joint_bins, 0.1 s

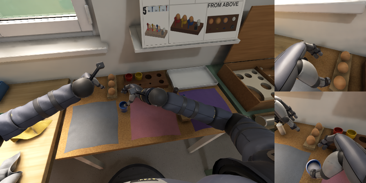R joints 33 37 -59 118 -161 55 -97, 492 -13 89, 7 59 -80, 100 -1 8, 67, tips 15 6 124, 24 87 126, 6 87 125, -10 41 66, -22 39 60. L joints 55 37 -71 111 14 -84 117, 592 120 123, 37 -34 -86, -77 -64 -8, 64, tips 15 -7 124, 24 -86 125, 6 -86 125, -9 -40 66, -21 -39 60. Torso joints 665. Base. Head -10 52. Camera 124 -13 609, 61 -11 -79, -17 -98 0

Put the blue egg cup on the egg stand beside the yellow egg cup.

124 126 127 127 122 127 129 177 128 128 128 128 128 128 128 128 128 128 128 128 128 128 128 128 128 128 128 128 128 128 171 128 128 128 128 128 128 128 128 128 128 128 128 128 128 128 128 128 128 128 128 128
